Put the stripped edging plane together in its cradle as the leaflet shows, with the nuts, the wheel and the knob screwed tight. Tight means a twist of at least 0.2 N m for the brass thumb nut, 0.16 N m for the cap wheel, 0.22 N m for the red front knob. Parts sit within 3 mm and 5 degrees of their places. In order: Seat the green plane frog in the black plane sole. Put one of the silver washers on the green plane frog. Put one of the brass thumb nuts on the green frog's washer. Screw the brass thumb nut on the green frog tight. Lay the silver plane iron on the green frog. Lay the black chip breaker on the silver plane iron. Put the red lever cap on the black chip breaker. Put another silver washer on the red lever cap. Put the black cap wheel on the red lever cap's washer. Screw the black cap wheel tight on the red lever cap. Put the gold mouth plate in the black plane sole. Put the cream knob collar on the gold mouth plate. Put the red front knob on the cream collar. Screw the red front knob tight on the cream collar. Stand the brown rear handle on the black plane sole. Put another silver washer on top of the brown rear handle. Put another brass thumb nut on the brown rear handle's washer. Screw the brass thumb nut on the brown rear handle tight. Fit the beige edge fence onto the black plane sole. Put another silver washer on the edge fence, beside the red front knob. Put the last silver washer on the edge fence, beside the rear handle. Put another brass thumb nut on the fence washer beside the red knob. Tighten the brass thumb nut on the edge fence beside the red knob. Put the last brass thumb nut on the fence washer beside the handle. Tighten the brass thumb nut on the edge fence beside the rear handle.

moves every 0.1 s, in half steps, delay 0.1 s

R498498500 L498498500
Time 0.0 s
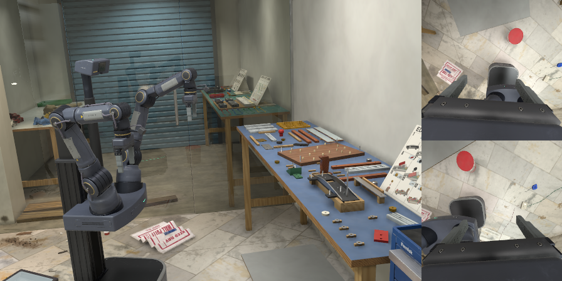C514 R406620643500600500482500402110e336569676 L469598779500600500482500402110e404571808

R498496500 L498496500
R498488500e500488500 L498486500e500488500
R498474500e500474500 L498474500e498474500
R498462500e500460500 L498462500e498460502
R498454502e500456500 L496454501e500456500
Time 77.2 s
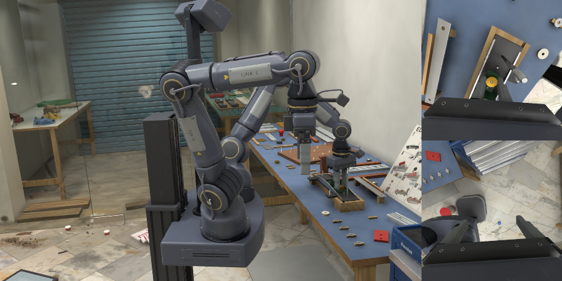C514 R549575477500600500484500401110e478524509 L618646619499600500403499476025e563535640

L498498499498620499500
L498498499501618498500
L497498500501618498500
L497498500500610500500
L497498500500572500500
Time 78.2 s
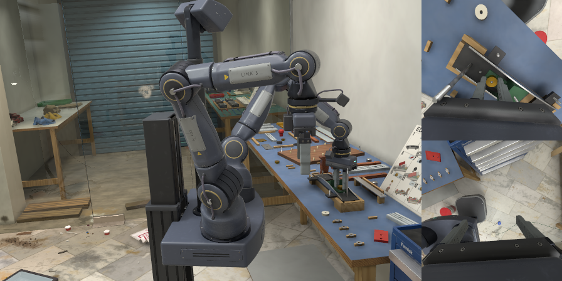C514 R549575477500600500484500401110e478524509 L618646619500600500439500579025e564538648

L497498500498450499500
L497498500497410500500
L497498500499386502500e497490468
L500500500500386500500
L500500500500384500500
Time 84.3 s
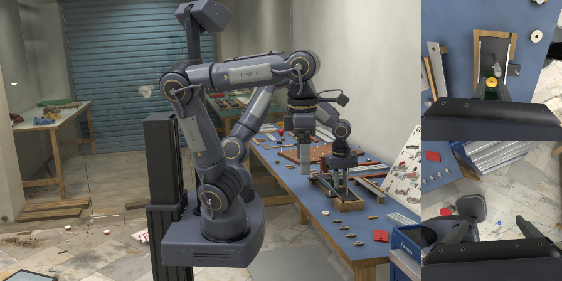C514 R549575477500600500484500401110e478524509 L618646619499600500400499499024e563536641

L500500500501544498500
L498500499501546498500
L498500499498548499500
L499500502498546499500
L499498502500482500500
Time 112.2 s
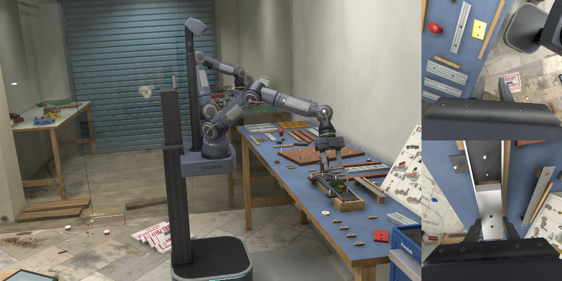C514 R616634637504590457600501510047e544558692 L543610903500600500410500456030e477524873

R496506496e500506496
R498506498
R498506498
R498504496
R498506496
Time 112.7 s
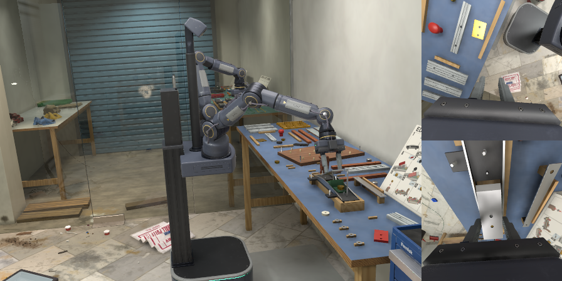C514 R616636636504590457600501510047e545560691 L543610903500600500410500456030e477524873

R500508496
R500508496
R498506496
R498506496
R498508496
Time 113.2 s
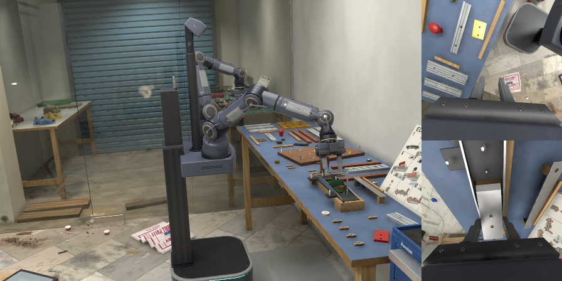C514 R616639635504590457600501510047e546562690 L543610903500600500410500456030e477524873

R498508496
R498508496
R498506496
R498506498
R498506498
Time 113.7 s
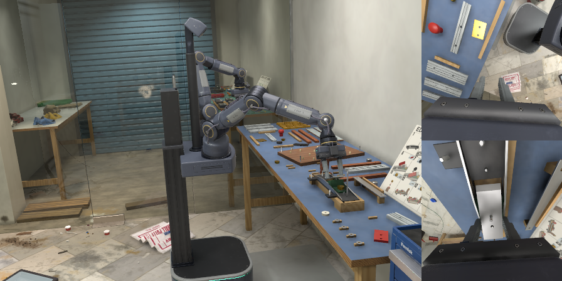C514 R616642634504590457600501510047e546563689 L543610903500600500410500456030e477524873

R498506498
R498504498
hold
hold
R498498500498500498515
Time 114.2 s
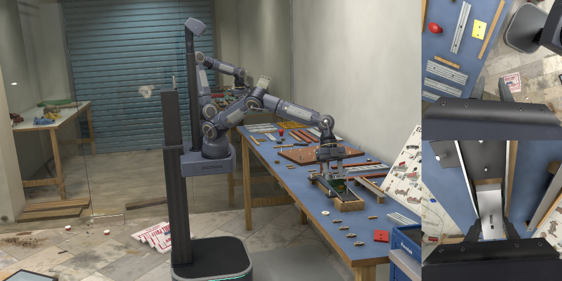C514 R616643633504590457600500510047e546564689 L543610903500600500410500456030e477524873

R498498500498500498508
hold
hold
hold
hold
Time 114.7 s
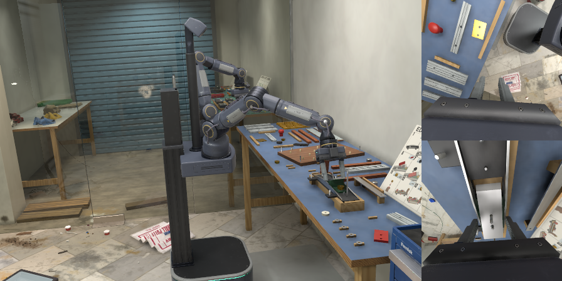C514 R616643633505590456600500510055e546564689 L543610903500600500410500456030e477524873

hold
hold
R498492504 L504502496500498500534
R498480510 L514506488500496500500
R494462522502500500500 L536516472500492500500
R484444538504502500500 L562528454500486500500
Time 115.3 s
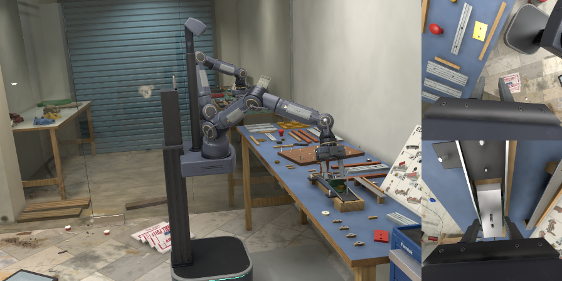C514 R616640635504590457600500510055e545561690 L547611900500600500412500453044e479524874

R468440556506504498500 L582536440500482500500
R448446578512508498500 L594540429500478498500
R433454592518512498500 L596542423498478498500
R425458596520514498500 L598542421498478498500
R423458596520514498500 L600542423500478498500
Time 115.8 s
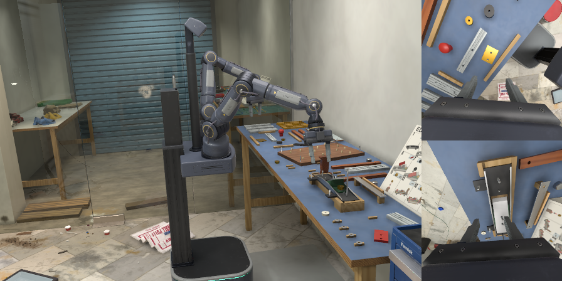C514 R603627654504594466600497502055e532544697 L570622883499600500421499438064e501527879

R421458598520514498500 L602544421500476498500
R421458596520514498500 L600542423500476498500
R421458598520514498500 L600542423500476500500
R421458600522514500500 L600542423500478498500
R423460598522514502500 L600542423498478498500
